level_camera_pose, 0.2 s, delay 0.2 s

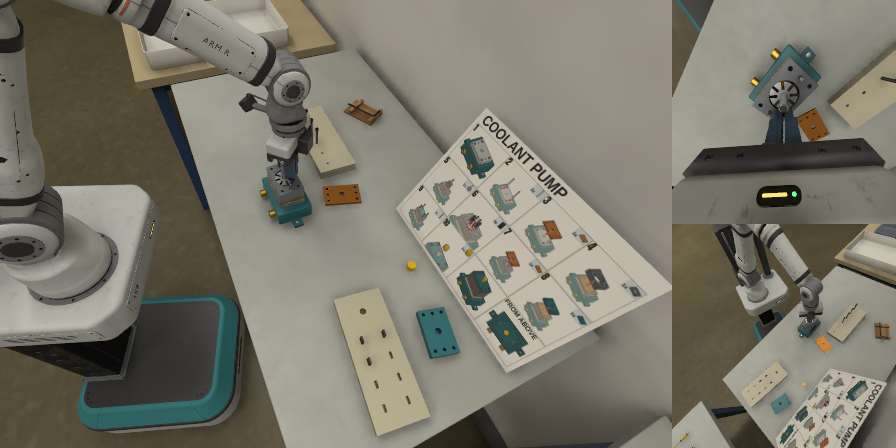R -66 573 526, 0 100 0, 34 0 94, 3. Base. Camera 693, 5 83 56, 100 -5 0
R484643382500600500534500594003 B500500500

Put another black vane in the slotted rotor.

R484644382500600500534500594000
